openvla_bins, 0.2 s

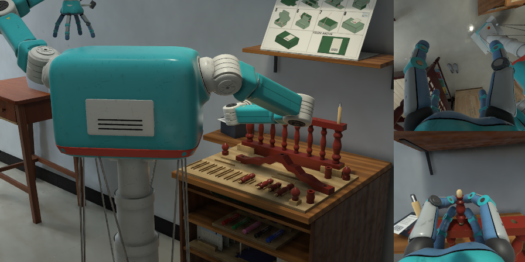R 274 -132 2075, 66 -33 67, 55 82 -14, 23, tips 0 -15 122, 18 0 123, 0 22 123, -16 0 122. L -462 -362 1986, 1 96 29, 99 2 -11, 126, tips 0 73 123, 73 0 123, 0 -73 123, -73 0 123. Base. Camera 746, -1 -95 -30

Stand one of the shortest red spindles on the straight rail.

127 132 130 128 128 128 17 128 128 128 128 128 128 128 128 128 128 128 128 128 128 128 128 128 128 255 128 128 128 128 128 128 128 128 128 128 128 128 128 128 128
